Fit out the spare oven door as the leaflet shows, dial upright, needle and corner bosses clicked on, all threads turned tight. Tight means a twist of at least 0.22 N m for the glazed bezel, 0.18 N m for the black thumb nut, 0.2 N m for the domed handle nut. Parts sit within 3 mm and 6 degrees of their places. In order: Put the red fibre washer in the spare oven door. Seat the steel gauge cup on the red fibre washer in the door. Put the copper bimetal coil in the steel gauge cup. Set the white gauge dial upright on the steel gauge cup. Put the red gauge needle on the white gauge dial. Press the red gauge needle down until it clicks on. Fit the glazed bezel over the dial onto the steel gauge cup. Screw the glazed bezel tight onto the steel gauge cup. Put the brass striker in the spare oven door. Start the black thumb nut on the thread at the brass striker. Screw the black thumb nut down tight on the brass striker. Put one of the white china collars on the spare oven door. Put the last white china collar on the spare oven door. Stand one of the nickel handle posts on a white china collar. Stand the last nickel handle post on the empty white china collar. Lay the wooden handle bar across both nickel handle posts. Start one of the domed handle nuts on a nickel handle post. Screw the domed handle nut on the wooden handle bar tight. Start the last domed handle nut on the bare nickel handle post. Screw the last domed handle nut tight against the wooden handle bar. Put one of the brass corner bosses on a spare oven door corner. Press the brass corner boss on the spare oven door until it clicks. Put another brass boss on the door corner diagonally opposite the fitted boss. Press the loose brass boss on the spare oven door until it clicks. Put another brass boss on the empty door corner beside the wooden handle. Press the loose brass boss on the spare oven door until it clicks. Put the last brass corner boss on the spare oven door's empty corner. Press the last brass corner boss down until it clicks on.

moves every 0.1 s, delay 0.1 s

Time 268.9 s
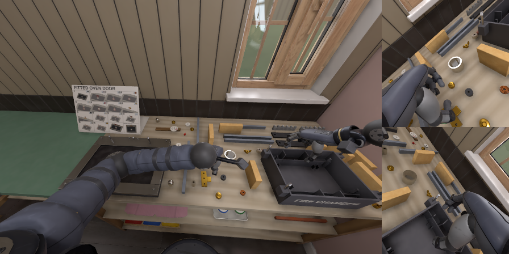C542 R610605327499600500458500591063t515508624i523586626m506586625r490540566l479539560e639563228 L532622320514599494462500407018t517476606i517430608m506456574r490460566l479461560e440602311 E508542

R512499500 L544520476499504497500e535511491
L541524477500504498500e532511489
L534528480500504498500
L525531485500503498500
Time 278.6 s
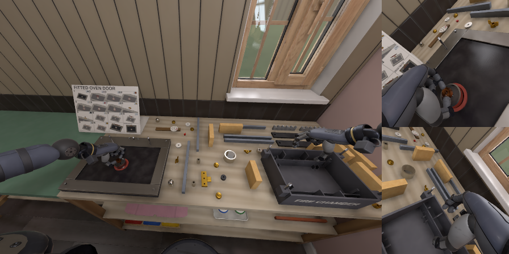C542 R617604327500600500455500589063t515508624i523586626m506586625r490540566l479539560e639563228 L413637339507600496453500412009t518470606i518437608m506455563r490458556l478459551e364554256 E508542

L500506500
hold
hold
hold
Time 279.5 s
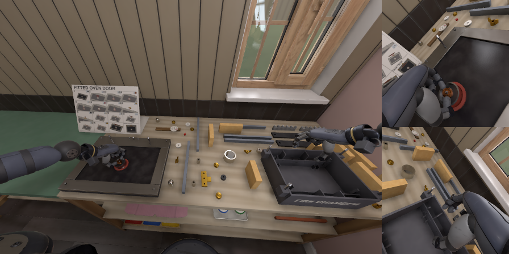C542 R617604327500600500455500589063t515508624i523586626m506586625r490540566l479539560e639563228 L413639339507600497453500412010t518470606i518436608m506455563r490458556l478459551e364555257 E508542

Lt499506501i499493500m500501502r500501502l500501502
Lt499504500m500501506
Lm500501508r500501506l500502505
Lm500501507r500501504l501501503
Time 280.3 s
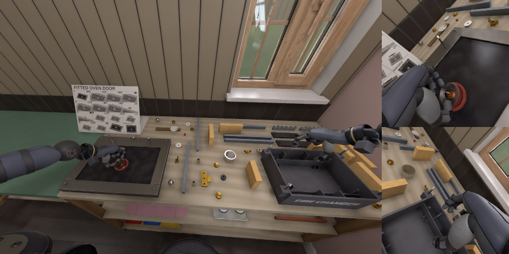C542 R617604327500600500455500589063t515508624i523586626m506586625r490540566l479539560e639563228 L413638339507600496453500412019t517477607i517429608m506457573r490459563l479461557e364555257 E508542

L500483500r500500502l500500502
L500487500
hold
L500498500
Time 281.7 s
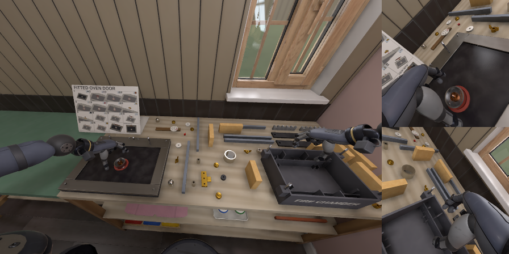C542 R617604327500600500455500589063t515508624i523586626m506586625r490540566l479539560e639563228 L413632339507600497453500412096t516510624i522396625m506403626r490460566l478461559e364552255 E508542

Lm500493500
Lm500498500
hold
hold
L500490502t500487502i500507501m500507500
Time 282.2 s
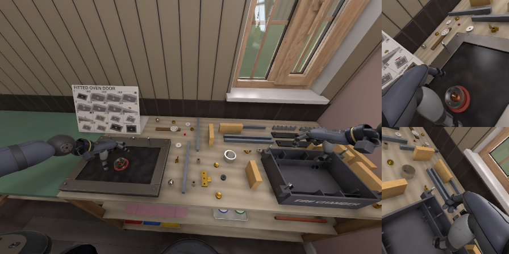C542 R617604327500600500455500589063t515508624i523586626m506586625r490540566l479539560e639563228 L413632339507600497453500412096t515512623i523394624m506394625r490460566l478461559e364552255 E508542

L502481507t500482502i500512501m500512500
L507481522i500513501m500512500
L512488537t500496500i500511500m500512500
L516494547t500497500i500504500m500505500
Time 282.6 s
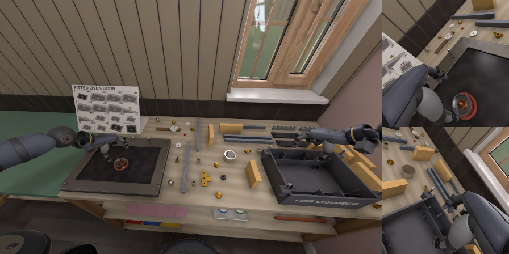C542 R617604327500600500455500589063t515508624i523586626m506586625r490540566l479539560e639563228 L415625346507600497452500412074t515496625i523408626m506406625r490460566l478461559e364554257 E508542

L518499550i500503500m500505500e514531543
L521501549t501490500i500502500r500500499e519526546
L523501548t500499500m500502500e522523544
L526503545t501491500i500505500m500505500e526521544
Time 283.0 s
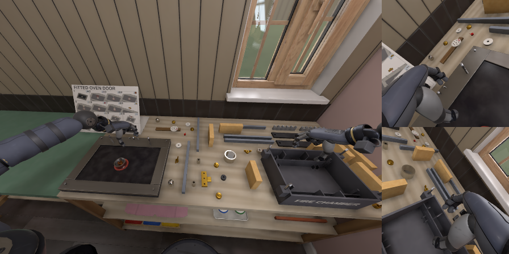C542 R617604327500600500455500589063t515508624i523586626m506586625r490540566l479539560e639563228 L423625366507600496452500412063t515491625i523412626m506413625r490460566l478461559e370567274 E508542

L528504544t500504500i501500500m501500500
L532504541m500499500
L535505539i500498500
L538505536
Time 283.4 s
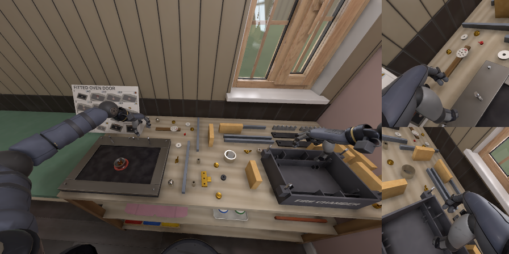C542 R617604327500600500455500589063t515508624i523586626m506586625r490540566l479539560e639563228 L434626382507600496452500412063t515492625i524414626m507414625r490460566l478461559e383575292 E508542

L539506532501499500500
L537506526501495501500
L533506521501490501500
L526504515501486502500
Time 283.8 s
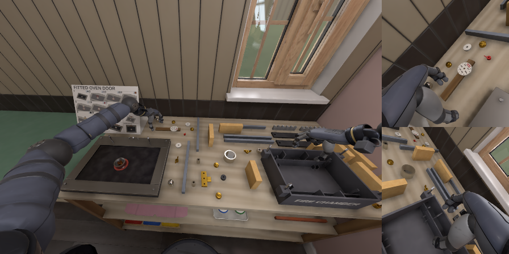C542 R617604327500600500455500589063t515508624i523586626m506586625r490540566l479539560e639563228 L451629396507600496455500411066t515494625i524413626m506413625r490460566l478461559e399579306 E508542

L519503511501484502500e517499511
L515503509501483502500e514497509
L514504507501482502500
L514503507501482501500
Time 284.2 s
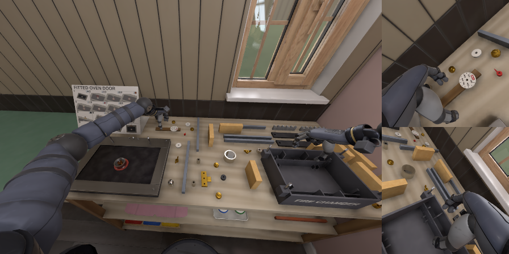C542 R617604327500600500455500589063t515508624i523586626m506586625r490540566l479539560e639563228 L460630402505600498476499403066t515494625i524413626m506413625r490460566l478461559e407579312 E508542

L514503507500482501500
L514504507500482502500
L515505507500483502500
L516507507500483502500
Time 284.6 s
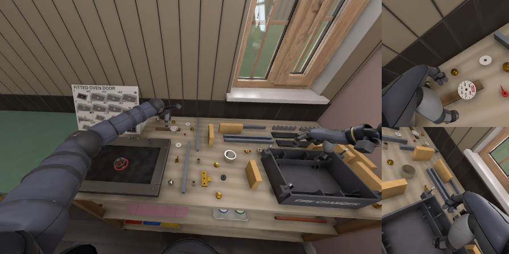C542 R617604327500600500455500589063t515508624i523586626m506586625r490540566l479539560e639563228 L467632405503600500506500400066t515494625i524413626m506413625r490460566l478461559e416580316 E508542

L515509507500483502500r500500501
L512513506500487502500
L507516503500492501500
L502511501
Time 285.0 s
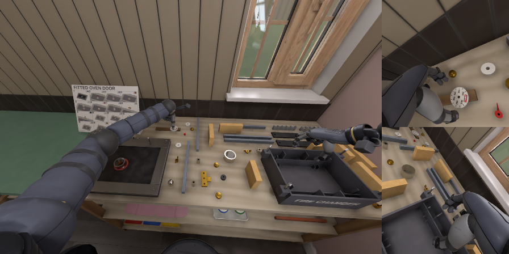C542 R617604327500600500455500589063t515508624i523586626m506586625r490540566l479539560e639563228 L472637408500600500527500404066t515494625i524413626m506413625r490460566l478461559e429581319 E508542

L500504500500499500500
L500500500
hold
hold
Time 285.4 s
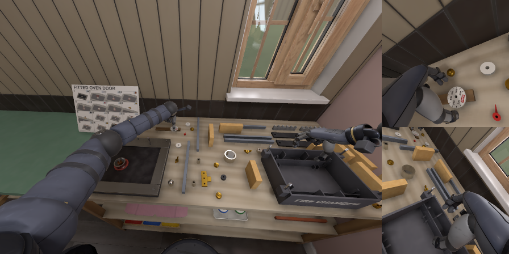C542 R617604327500600500455500589063t515508624i523586626m506586625r490540566l479539560e639563228 L473639408500600500529500404066t515494625i524413626m506413625r490460566l478461559e432582319 E508542

L503502500
L505505499
L504508499
L501510500
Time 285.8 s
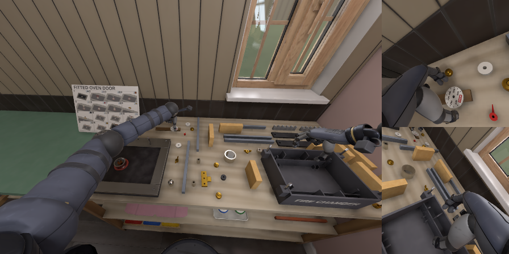C542 R617604327500600500455500589063t515508624i523586626m506586625r490540566l479539560e639563228 L474640408500600500529500404066t515494625i524413626m506413625r490460566l478461559e433583319 E508542

L500512500
L500512500
L500507500
hold
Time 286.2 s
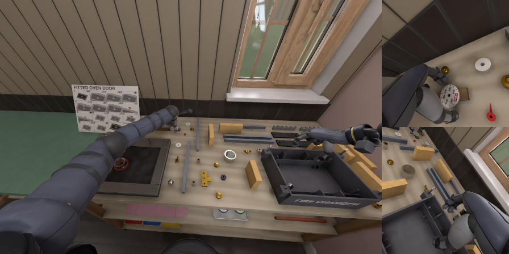C542 R617604327500600500455500589063t515508624i523586626m506586625r490540566l479539560e639563228 L474645408500600500529500404066t515494625i524413626m506413625r490460566l478461559e434585319 E508542

hold
Lt500498500i500503500m500504500
Lt500497500i500504500m500505500
Li500504500m500505500
Lt500497500i500504500m500505500
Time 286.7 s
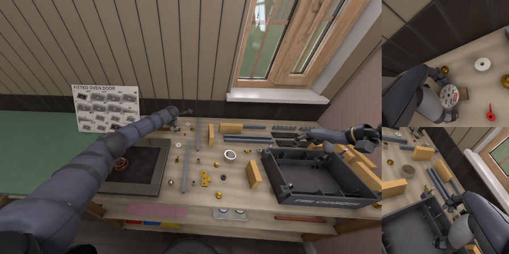C542 R617604327500600500455500589063t515508624i523586626m506586625r490540566l479539560e639563228 L474645408500600500529500404061t515492625i523416626m506417625r490460566l478461559e434585319 E508542

Lt500497500i500505500m500505500
Lt500497500m500505500
Lt500497500i500505500m500505500
Lt500496500i500505500m500505500
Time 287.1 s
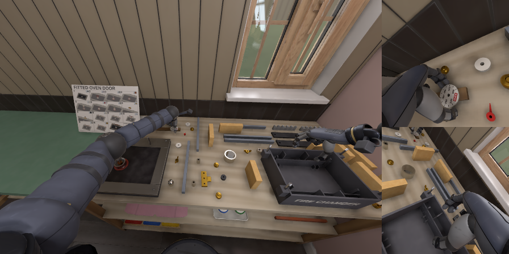C542 R617604327500600500455500589063t515508624i523586626m506586625r490540566l479539560e639563228 L474645408500600500529500404052t515489625i523421626m506423626r490460566l478461559e434585319 E508542

Lt500496500i500506500m500505500
Lt500496500i500506500m500505500
Lt500500499i500506500m500501500
Lt500497499i500502499m500502499
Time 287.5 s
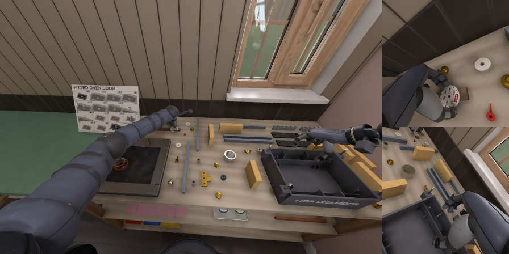C542 R617604327500600500455500589063t515508624i523586626m506586625r490540566l479539560e639563228 L474645408500600500529500404044t515487625i524428626m506428626r490460566l478461559e434585319 E508542

Lt500489499i500504499m500504499r500499498l500500499
Lt501482498i499506499m500507498r500500497l501500497
Lt501481497i499508498m500508497r500500497
Lt501487498i499508498m500508498r500500497l501499497
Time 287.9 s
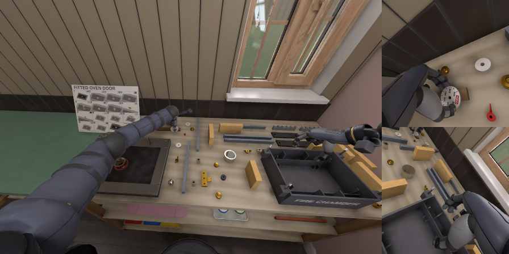C542 R617604327500600500455500589063t515508624i523586626m506586625r490540566l479539560e639563228 L474645408500600500529500404034t515480624i523430625m506431625r490460564l479461557e434585319 E508542

L499500500t501486497i499509498m500508498r500500497
L497492498500501500500t501485497r500500497l500500498
L493482496500503500500t501483496i499509498r500500497l500500498e483491500
L480478490500507500500e464490495
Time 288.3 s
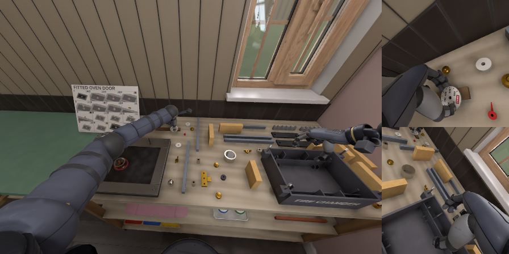C542 R617604327500600500455500589063t515508624i523586626m506586625r490540566l479539560e639563228 L473643407500600500528500404033t515480624i523432625m506433624r490460561l479460555e433584319 E508542

L467480483500511500500t501482496r500499497l500499498e449492487
L459485478500514500500e442494480
L457487477500517500500
L459490476500518500500r500499499l500499499
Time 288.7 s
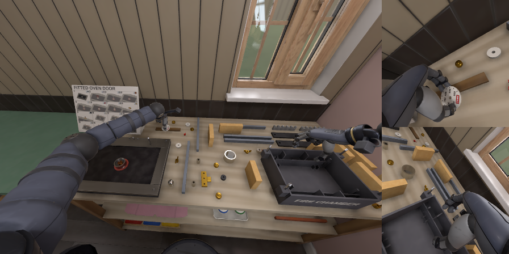C542 R617604327500600500455500589063t515508624i523586626m506586625r490540566l479539560e639563228 L462636402500600500514500401033t515480624i523432625m506433624r490459558l478459552e414581314 E508542

L463491475500517499500
L466492474499517499500
L468492474499517500500r499499499l500500499
L470493473499517500500
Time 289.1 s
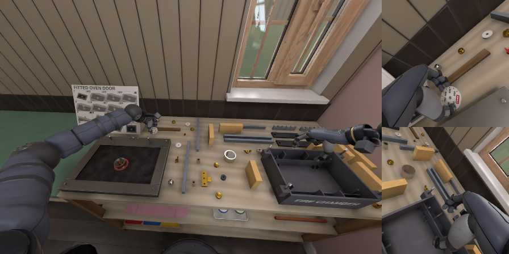C542 R617604327500600500455500589063t515508624i523586626m506586625r490540566l479539560e639563228 L445632391500600500488500401033t515480624i523432625m506433624r490459557l478458552e393578302 E508542

L472494472500518500500
L474494470500518500500
L475495468499517500500
L477494466499517499500
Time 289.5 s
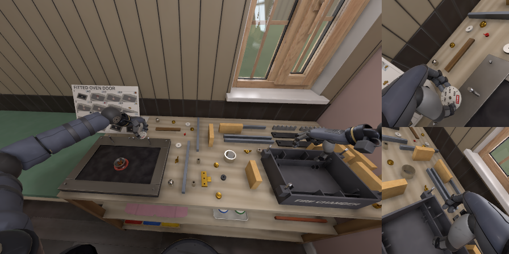C542 R617604327500600500455500589063t515508624i523586626m506586625r490540566l479539560e639563228 L433629379500600501463500407033t515480624i523432625m506433624r490458556l478458551e380573290 E508542

L479495464500517499500
L480495462500517500500
L481496459499518500500
L482497456499518500500
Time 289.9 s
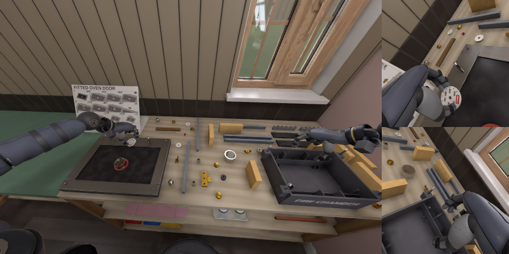C542 R617604327500600500455500589063t515508624i523586626m506586625r490540566l479539560e639563228 L423626361500600501438500421033t515480624i523432625m506433624r490458556l478458551e371567276 E508542

L483499454499517500500
L485503457499514500500
L488507463499511500500
L493512476500508500500
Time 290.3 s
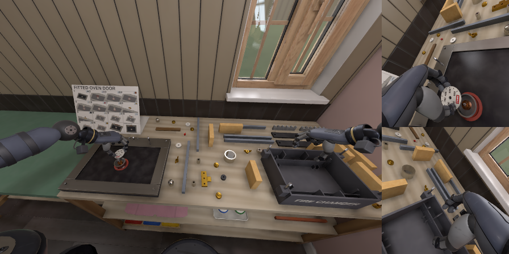C542 R617604327500600500455500589063t515508624i523586626m506586625r490540566l479539560e639563228 L416627343500600500422500437033t515480624i523432625m506433624r490458556l478458551e365558262 E508542

L497515488
L499511496499502500500
hold
L500500500
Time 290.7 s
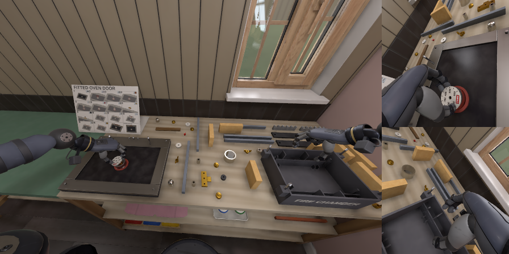C542 R617604327500600500455500589063t515508624i523586626m506586625r490540566l479539560e639563228 L414631338500600500419500442033t515480624i523432625m506433624r490458556l478458551e365556258 E508542

hold
L500500500
L502500503500504500500
L504500505500507500500
L503500504500505500500
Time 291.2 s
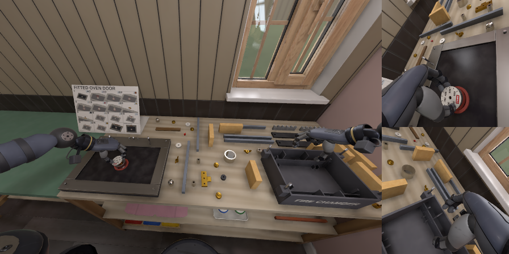C542 R617604327500600500455500589063t515508624i523586626m506586625r490540566l479539560e639563228 L415631339500600500416500445033t515480624i523432625m506433624r490458556l478458551e365556259 E508542

hold
hold
L500499500
hold
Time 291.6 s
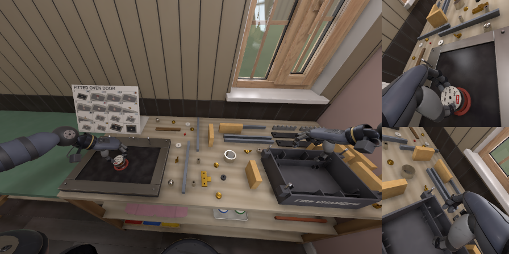C542 R617604327500600500455500589063t515508624i523586626m506586625r490540566l479539560e639563228 L415631339500600500415500448033t515480624i523432625m506433624r490458556l478458551e365558260 E508542

L500501501
L500503501
L500504500t500482496i499508499m500506499r500499499
L500505500
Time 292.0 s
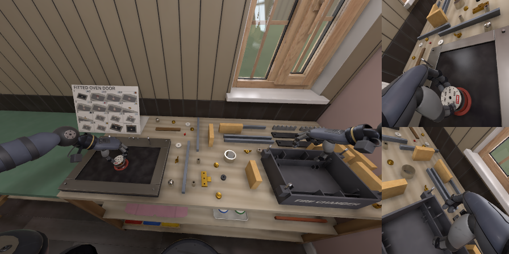C542 R617604327500600500455500589063t515508624i523586626m506586625r490540566l479539560e639563228 L415632340500600500415500448033t515480624i523432625m506433624r490458556l478458551e365558261 E508542

L500506500
L500506500
L500506500
L500505500500501500500
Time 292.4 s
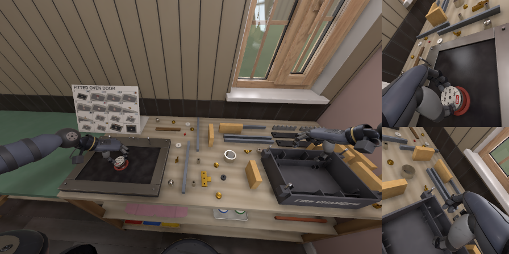C542 R617604327500600500455500589063t515508624i523586626m506586625r490540566l479539560e639563228 L415634340500600500415500448033t514480624i524432626m506433625r490457556l478458551e365559261 E508542

hold
L500500500500500500500
hold
hold
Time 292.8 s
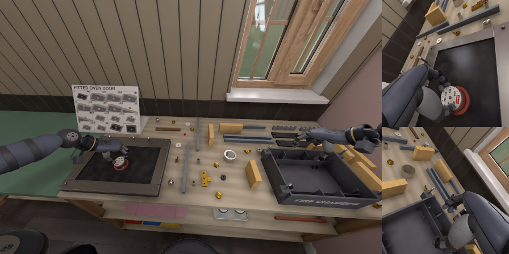C542 R617604327500600500455500589063t515508624i523586626m506586625r490540566l479539560e639563228 L415635340500600500415499448033t514480624i524432626m506433625r490457556l478458551e365559262 E508542

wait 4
L501500500
Lt502483497
L501501500
L500502500500501499500
L500503500
L500503500500500500500
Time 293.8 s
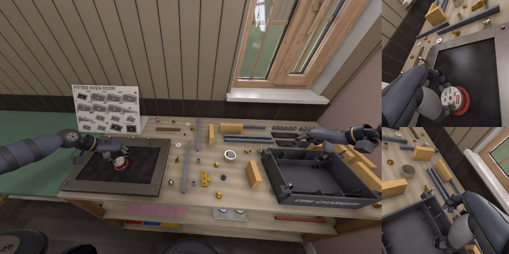C542 R617604327500600500455500589063t515508624i523586626m506586625r490540566l479539560e639563228 L415635340500600500414500448032t514480624i523432626m506433625r490457556l478458551e365559262 E508542

hold
hold
Lt503483496
hold
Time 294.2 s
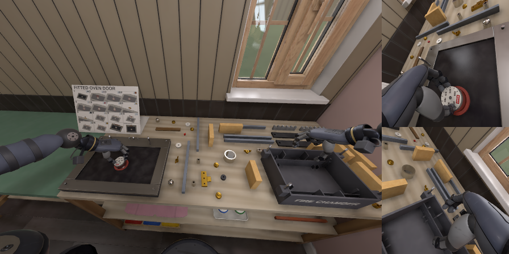C542 R617604327500600500455500589063t515508624i523586626m506586625r490540566l479539560e639563228 L415635340500600500414500448032t514480624i523432626m506433625r490457556l478458551e365559262 E508542

hold
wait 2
L500502499500501499500
hold
hold
